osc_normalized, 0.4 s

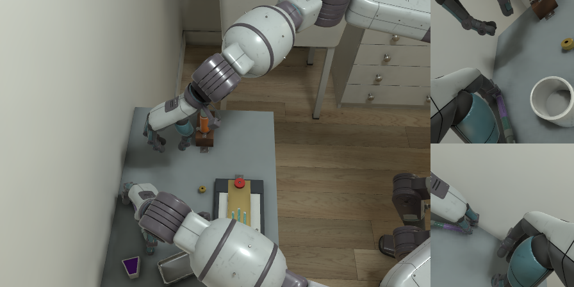R 908 208 110, -1 1 -100, 99 17 -1, 32, tips 21 32 153, 30 84 155, 6 84 154. L 947 389 17, 26 14 -96, -56 83 -3, 119, tips 23 19 150, 30 -136 151, 6 -129 154. Base. Camera 661 850 1054, 12 -57 -81, -98 -20 0

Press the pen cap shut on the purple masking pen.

[0.000, 0.000, 0.000, 0.000, 0.000, 0.000, 0.47, 0.000, 0.000, 0.000, 0.000, 0.000, 0.000, 0.000, 0.000, 0.000, 0.028, -0.001, 0.000, 0.000, 0.002, -0.043, -0.96, 0.000, -0.046, 0.007, -0.006, 0.038, 0.007, 0.000, 0.000, 0.000, 0.000, 0.000, 0.000]
